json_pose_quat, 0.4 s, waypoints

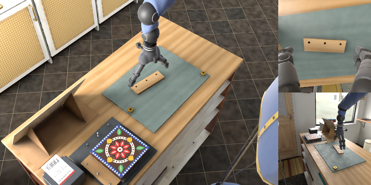R 645 -331 82, 0 -1 -100, -55 -83 1, 152, tips 0 -106 168, 15 104 169, -15 105 169. Base. Camera 397 608 1189, 18 -58 -79, -95 -31 1
{"arm": {"position": [0.645, -0.331, 0.082], "rotation": [0.004, 0.957, -0.289, 0.001], "gripper": 0.152, "thumb": [0.000, -0.106, 0.168], "index": [0.015, 0.104, 0.169], "middle": [-0.015, 0.105, 0.169]}, "base": [0.000, 0.000, 0.000]}

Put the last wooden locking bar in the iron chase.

{"arm": {"position": [0.646, -0.333, 0.073], "rotation": [0.006, 0.958, -0.285, 0.002], "index": [0.015, 0.105, 0.169], "middle": [-0.015, 0.105, 0.170]}, "base": [0.000, 0.000, -0.001]}
